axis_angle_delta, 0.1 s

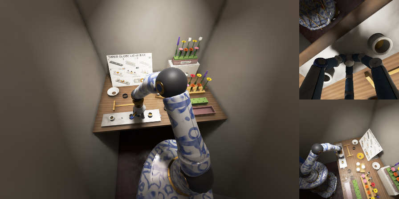R 392 303 41, 1 -1 -100, 75 66 0, 18, tips 0 -17 147, 15 7 147, -15 9 146. Base. Camera 14 164 754, 61 11 -79, 17 -98 0

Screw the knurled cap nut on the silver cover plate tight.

position: 0.0 0.0 0.0; rotation: 0.02 -0.01 -1.00 30.0; gripper: 0.3; thumb: 0.0 1.3 -0.6; index: -1.7 -0.8 -0.9; middle: 1.6 -1.0 -0.9
base: 0.0 0.0 0.0
